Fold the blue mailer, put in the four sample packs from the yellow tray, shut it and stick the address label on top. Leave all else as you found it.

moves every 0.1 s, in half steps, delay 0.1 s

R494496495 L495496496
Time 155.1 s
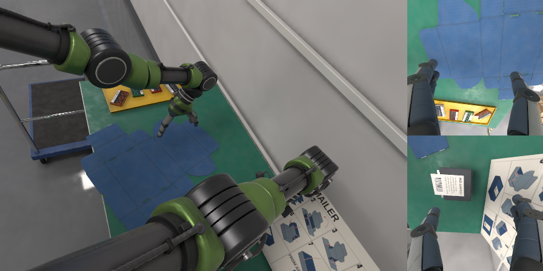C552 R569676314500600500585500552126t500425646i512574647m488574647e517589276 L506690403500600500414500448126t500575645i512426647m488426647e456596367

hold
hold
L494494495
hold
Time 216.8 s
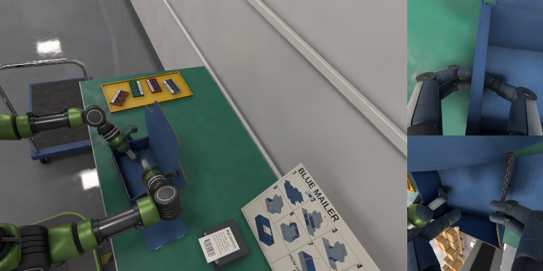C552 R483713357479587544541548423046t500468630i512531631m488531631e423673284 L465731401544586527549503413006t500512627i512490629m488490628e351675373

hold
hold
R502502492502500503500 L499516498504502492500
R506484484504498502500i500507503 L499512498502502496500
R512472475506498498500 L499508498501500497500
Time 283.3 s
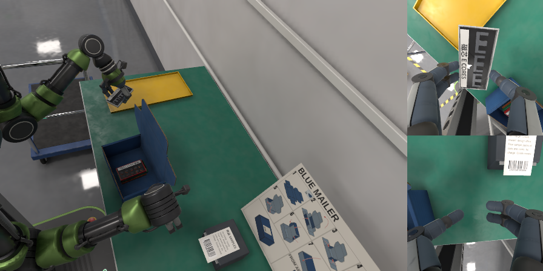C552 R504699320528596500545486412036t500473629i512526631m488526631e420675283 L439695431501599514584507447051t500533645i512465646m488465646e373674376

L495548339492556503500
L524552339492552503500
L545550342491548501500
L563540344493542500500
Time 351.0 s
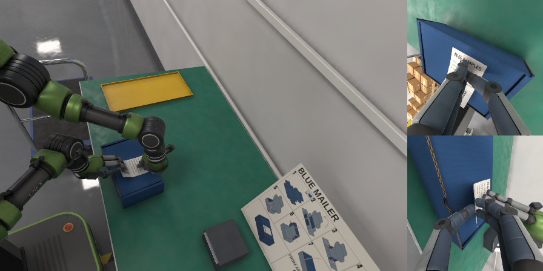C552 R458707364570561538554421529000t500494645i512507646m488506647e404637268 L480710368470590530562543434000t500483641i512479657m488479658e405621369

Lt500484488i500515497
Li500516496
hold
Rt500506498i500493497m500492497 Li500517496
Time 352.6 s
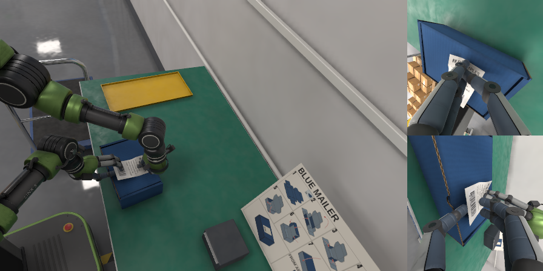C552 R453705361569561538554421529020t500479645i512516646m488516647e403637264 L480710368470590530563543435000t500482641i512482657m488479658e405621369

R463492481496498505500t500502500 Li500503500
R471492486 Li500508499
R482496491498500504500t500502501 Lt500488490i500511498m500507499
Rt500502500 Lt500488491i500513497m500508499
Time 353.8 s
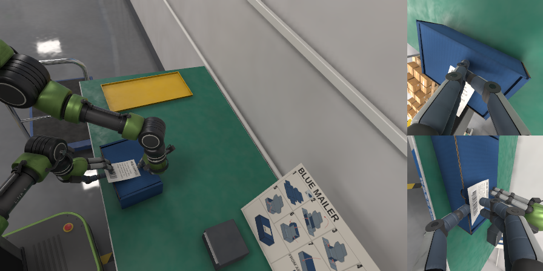C552 R448704358567564537557424531015t500483645i512516646m488516647e403636261 L480710368470591530563542434000t500482641i512481657m488479658e405621369

Li500524494m500506499
R498500501 L495506503i500524494
R498500504 Li500524493
Lt500486488
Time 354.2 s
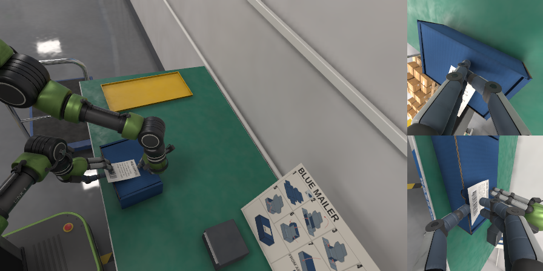C552 R447704358567564537556424531015t500483645i512516646m488516647e403636261 L480710368470590530563543435000t500483641i512483657m488480657e405621369

hold
Rt500499501 Li500524494
Lt500486489i500523495
Li500524494
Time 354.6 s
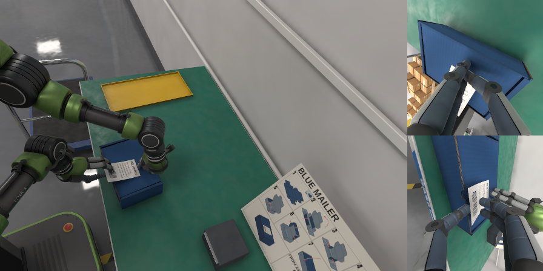C552 R447704359567564537556424531016t500483646i512516646m488516647e403636261 L480710368470590530563543435000t500483640i512483657m488480657e405621369

Lt500486489i500526493
hold
Rt500500499 L497502502
L497490502
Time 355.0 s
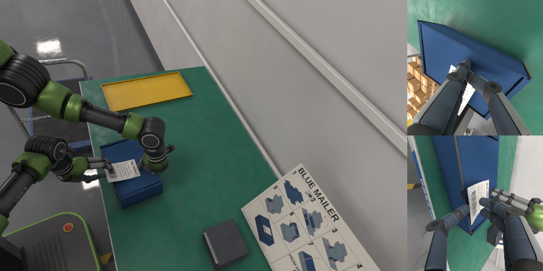C552 R447704359567564537556424531016t500482646i512516646m488516647e403636261 L480710368470590530563543435000t500483641i512483657m488480657e405621369

R500500500t500501499 L496480501501502502500t500486488
R504500502 L495478496507502507500i500516496
R507500503 L492480491515504512500t500485488i500504499
R511500505 L489484488519506514500i500501500
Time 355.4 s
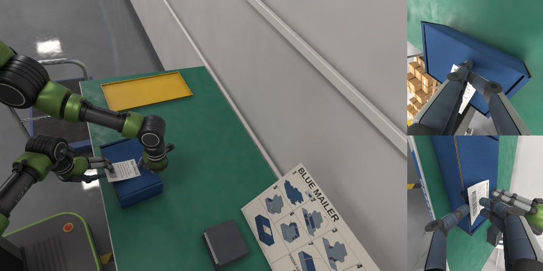C552 R448704359567565537557424531016t500483645i512516646m488516647e403636262 L479707368468589532561545435000t500483641i512486657m488480657e405621369

R512500507 L489488488519506514500t500485488i500501500
R517500510 L492492491514504510500
R521502513 L495494496
R523502513 Lt500486489
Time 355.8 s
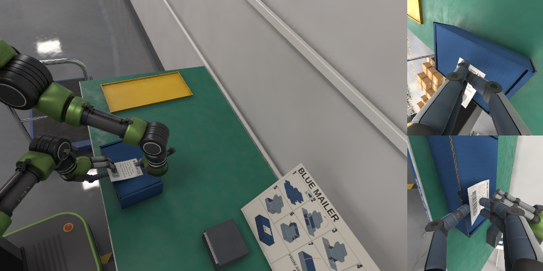C552 R451705360567564537557424531016t500483645i512516646m488516647e403637264 L478706366463583541556556438000t500483640i512481657m488480657e409618366

R522502514 Lm500505499
R522502514 Lm500505498
R521502513 Lt500486490m500505498
Lt500487490m500505498
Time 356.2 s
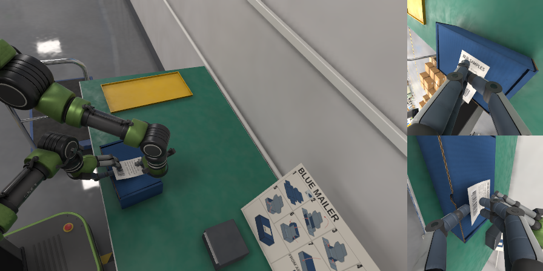C552 R454705362567564537557424531016t500483645i512516646m488516647e403637267 L478705366463583542556556438000t500483640i512481657m488480657e409618365

R507500503 Lm500505497
hold
Rt500499500
Rt500499501 Lt500488491i500505499m500505498
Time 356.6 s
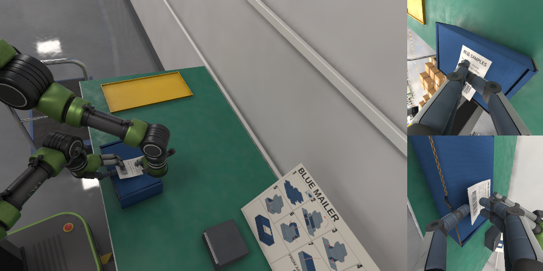C552 R456705363567565537557424531016t500483645i512516646m488516647e403637268 L478705366463583542556556438000t500481640i512481657m488482655e409618365

Lt500488492i500505499m500503500
hold
Lt500488492
Rt500501500 Lt500488492m500504500
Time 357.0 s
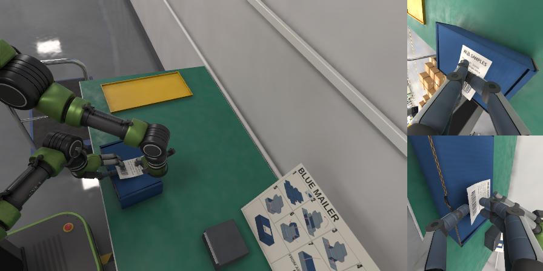C552 R456705363567564537557424531017t500482646i512516646m488516647e403637268 L478705366463583542556556438000t500481640i512479657m488481656e409618365

Lt500488493i500506498m500509498
Rt500501499 Li500506498m500505500
L498504501i500506497m500507499
L498518501t500489493m500505500
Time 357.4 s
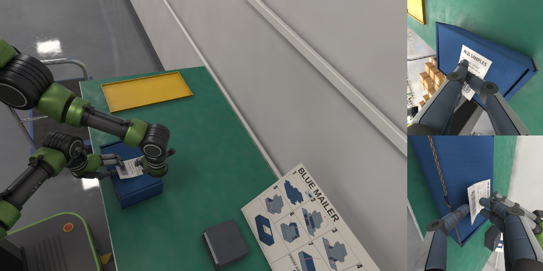C552 R456705363567564537557424531016t500483646i512516646m488516647e403637268 L478705366463583542556556438000t500480641i512479658m488480657e409618365

L498530501m500506500
L496534501i500502499
L496526501t500491493i500503499m500508499
L497514499i500503500m500505500
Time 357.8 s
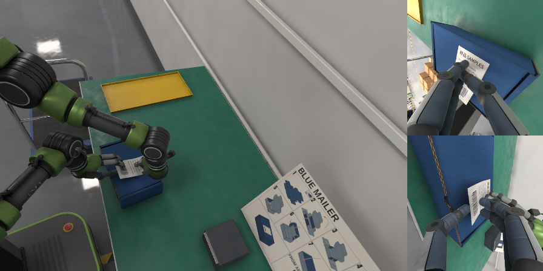C552 R456705363567564537557424531015t500483645i512516646m488516647e403637268 L478710366463583542556556439000t500477640i512480656m488475658e412615365

L497506499t500492494
Lm500506499
Li500505500m500506499
Li500504501
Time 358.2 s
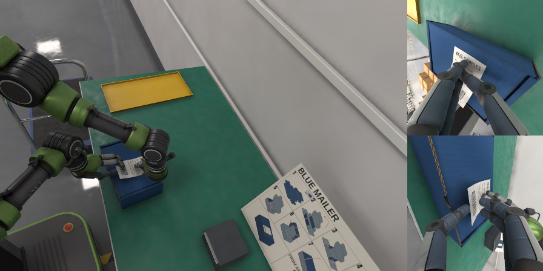C552 R456705363567564537556424531016t500483645i512516646m488516647e403637268 L478711366463583542556556439000t500477640i512479656m488475658e413615365

Rt500499500 Li500505500m500509498
Li500503500m500510498
hold
Lm500510499
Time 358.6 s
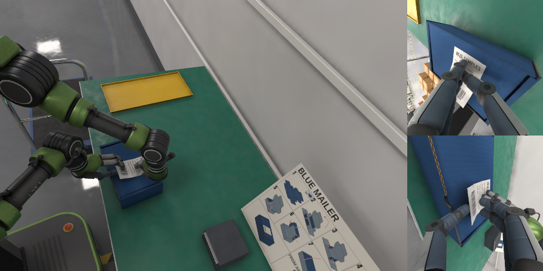C552 R456705363567564537557424531016t500482645i512516646m488516647e403637268 L478711366463583542556556439000t500477640i512477657m488477657e413615365

Lm500510499
Li500504499
Lm500508500
Rt500501500 L496502501t500492494
hold
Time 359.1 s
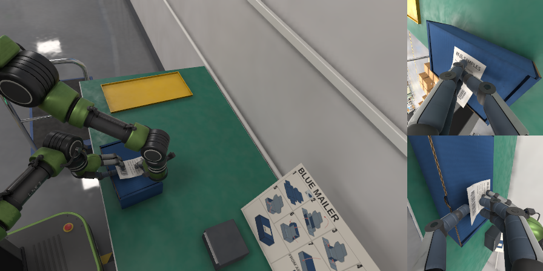C552 R456705363567564537556424531016t500482645i512516646m488516647e403637268 L478711366463583542556556439000t500477640i512477657m488475658e413615365

L496504501i500504500m500505500
Li500505500m500504500
Li500504500
Lt500492495i500504500m500505499
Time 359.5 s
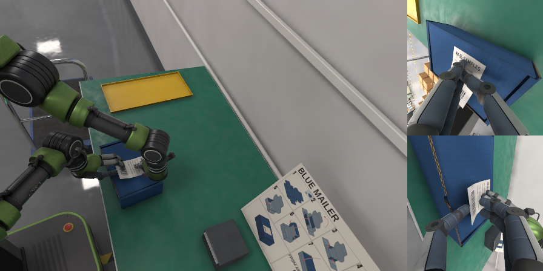C552 R456705363567564537556424531016t500483645i512516646m488516647e403637268 L478711366463583542556556439000t500477640i512476657m488474658e414614365

R494500499 Lm500506499
R488500496
R484500494 Lm500509498
R480500492 Li500505500m500510498
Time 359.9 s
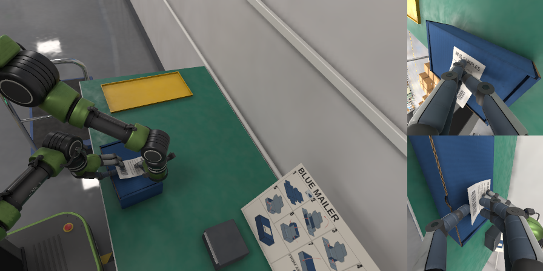C552 R455705363567564537556423531016t500483646i512516646m488516647e403637267 L478712366463583542555556439000t500476640i512474658m488474657e414614365

R479498490 Lm500509499
R479500490 Li500505499m500510499
R486500493 Li500506499m500510499
Lm500509500
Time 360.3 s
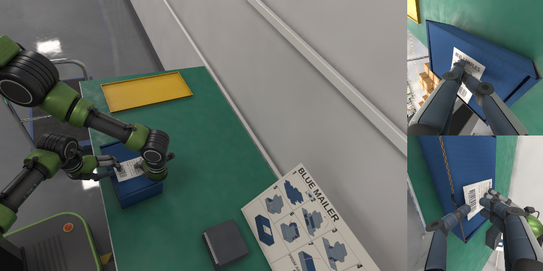C552 R452705361567564537556424531015t500483645i512516646m488516647e403637265 L478711366463583542556556439000t500476640i512474658m488476657e413614365

L498500501i500506499
Lm500509500
Lm500506500
Li500506500
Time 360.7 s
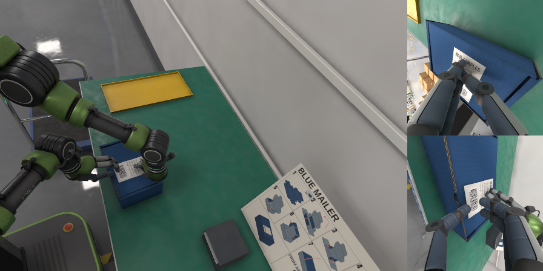C552 R452706361567564537556424531015t500483645i512516646m488516647e403637265 L478711366463583542556556439000t500476640i512475657m488473658e414614365

Lt500493495m500505499
Lm500506499
Lt500493496i500505500m500507499
Lm500509498
R493494490t500494500i500506500m500506500 L498500501496500498500m500509499
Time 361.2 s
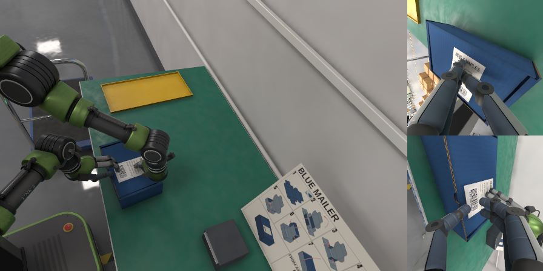C552 R452706361567564537557424531015t500483645i512516646m488516647e403637265 L478711366463583542556556439000t500475641i512473658m488475657e414614365

R483484454500502500500t500486500i500514500m500514500 L499498503488500489500t500494496i500507499m500509499
R476472415500504500500t500478500i500522500m500522500 L499494503480500482500m500509499
R479466384500506500500t500478500i500522500m500522500 Lm500509500
R495466375 L498496501489500491500t500494496i500506499
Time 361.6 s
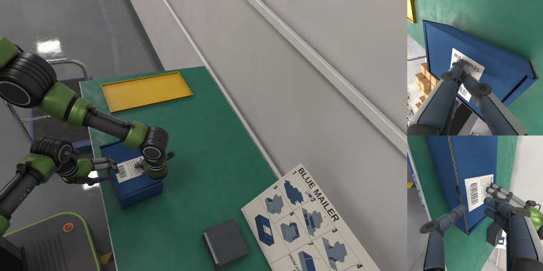C552 R449702351567565536557424530054t500464646i512535647m488535647e400635254 L478711366468588536559548435000t500475641i512473658m488474658e406620367

R525470377 L498500501495500496500t500495496i500507499
R552476380 L496502505m500506500
R567478385 L489502519
R571480387i500501500 L477502527t500494496i500506500
